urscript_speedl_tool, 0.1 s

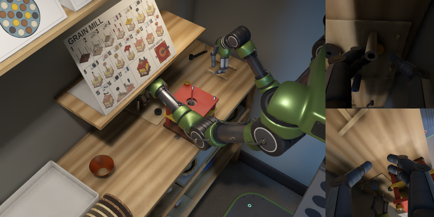R 264 1287 1362, -16 98 -8, 41 0 -91, 29, tips 0 -24 145, 12 23 146, -12 23 146. L -90 1379 1246, 4 98 17, -80 -7 59, 33, tips 0 26 146, 12 -25 147, -12 -24 147. Base. Camera 1427, 1 76 65, 100 -1 0

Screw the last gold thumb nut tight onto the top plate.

speedl(in_tool([0.000, 0.000, 0.000, 0.00, 0.00, 0.00]), a=5) # right
rq_move(196) # right
set_thumb([0.000, 0.000, 0.000]) # right
set_index([0.000, 0.000, 0.000]) # right
set_middle([0.000, 0.000, 0.000]) # right
speedl(in_tool([0.008, -0.001, 0.028, 0.09, -0.01, -0.06]), a=5) # left
rq_move(189) # left
set_thumb([0.000, 0.000, 0.000]) # left
set_index([0.000, 0.000, 0.000]) # left
set_middle([0.000, 0.000, 0.000]) # left
set_base([0.000, 0.000, 0.00])
